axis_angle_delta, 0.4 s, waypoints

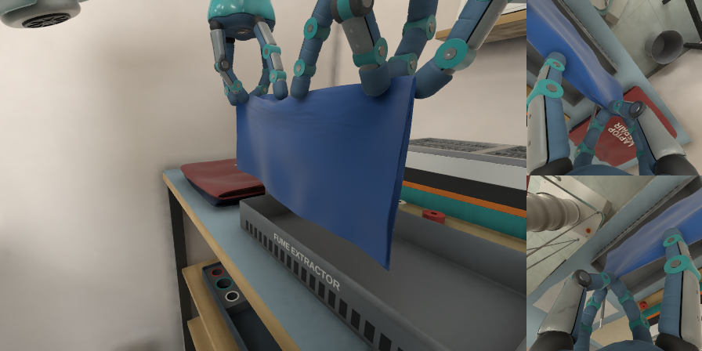R 325 102 195, 0 1 -100, 96 -27 0, 0, tips 0 -8 121, 76 0 122, 0 3 118, -22 0 123. L 398 292 195, -1 -1 -100, -97 26 1, 0, tips 0 -1 121, 76 0 122, 0 -14 121, -23 0 124. Base. Head 39 15. Camera 151 59 175, 75 61 -26, 63 -78 0

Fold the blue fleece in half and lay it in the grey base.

right position: 0.1 -1.0 -0.5; thumb: 0.0 1.9 -1.4; index: -0.1 0.0 0.0; middle: 0.0 -2.2 -1.8; ring: 0.0 0.0 0.0
left position: -0.2 -0.9 -0.5; thumb: 0.0 -1.8 -1.5; index: 0.0 0.0 0.0; middle: 0.0 2.6 -1.8; ring: 0.1 0.0 0.0
base: 0.0 0.0 0.0
